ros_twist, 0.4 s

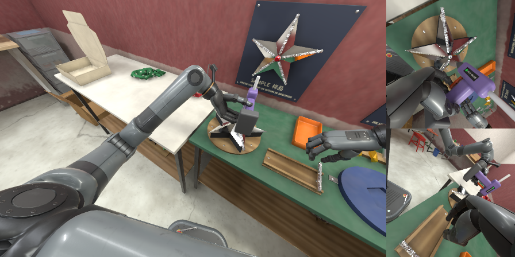R 438 -350 944, 5 1 -100, 19 98 1, 20, tips 17 28 124, 25 65 125, 6 64 124, -14 65 121. L 530 -87 1029, -16 -99 3, -7 4 100, 38, tips 17 -22 124, 27 -86 125, 6 -67 126, -14 -66 121. Base. Camera 127 19 1338, 65 15 -75, 23 -97 0

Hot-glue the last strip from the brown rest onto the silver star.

right_twist: {linear: {x: -0.037, y: -0.131, z: -0.117}, angular: {x: 0.01, y: 0.09, z: -0.28}}
right_gripper: {position: 0.020}
right_thumb: {thumb_x: 0.000, thumb_y: 0.000, thumb_z: 0.000}
right_index: {index_x: 0.000, index_y: 0.000, index_z: 0.000}
right_middle: {middle_x: 0.000, middle_y: 0.000, middle_z: 0.000}
right_ring: {ring_x: 0.000, ring_y: 0.000, ring_z: 0.000}
left_twist: {linear: {x: -0.001, y: 0.000, z: 0.001}, angular: {x: 0.00, y: 0.00, z: 0.00}}
left_gripper: {position: 0.023}
left_thumb: {thumb_x: 0.000, thumb_y: 0.000, thumb_z: 0.000}
left_index: {index_x: 0.000, index_y: 0.000, index_z: 0.000}
left_middle: {middle_x: 0.000, middle_y: 0.000, middle_z: 0.000}
left_ring: {ring_x: 0.000, ring_y: 0.000, ring_z: 0.000}
cmd_vel: {linear: {x: 0.000, y: 0.000}, angular: {z: 0.000}}
